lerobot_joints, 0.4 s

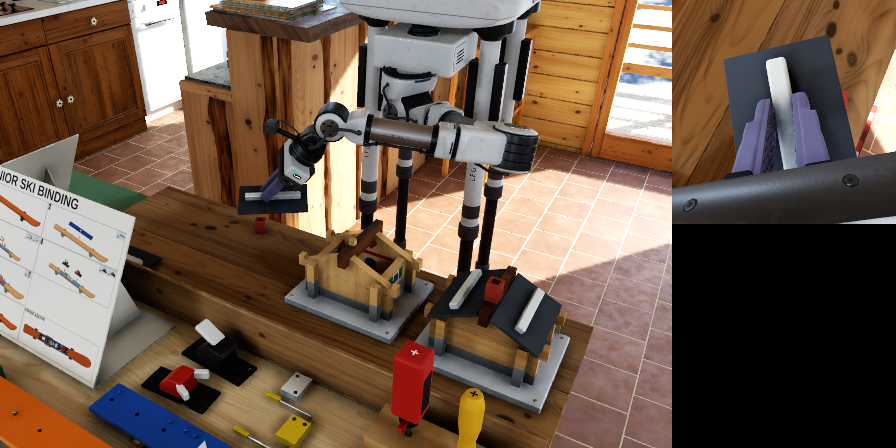R joints -63 95 77 132 78 56 -17, 635 -157 137, 22 -61 -76, -83 -53 18, 15. Torso joints 575. Base. Camera 1568 524 750, -75 -41 -52, -48 88 0
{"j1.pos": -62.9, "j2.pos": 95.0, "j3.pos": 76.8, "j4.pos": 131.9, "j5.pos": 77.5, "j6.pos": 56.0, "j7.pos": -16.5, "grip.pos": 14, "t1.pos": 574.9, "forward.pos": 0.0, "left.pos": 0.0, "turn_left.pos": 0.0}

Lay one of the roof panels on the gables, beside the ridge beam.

{"j1.pos": -76.0, "j2.pos": 94.9, "j3.pos": 71.5, "j4.pos": 130.6, "j5.pos": 72.1, "j6.pos": 59.2, "j7.pos": -20.4, "grip.pos": 0, "t1.pos": 574.9, "forward.pos": 0.0, "left.pos": 0.0, "turn_left.pos": 0.0}
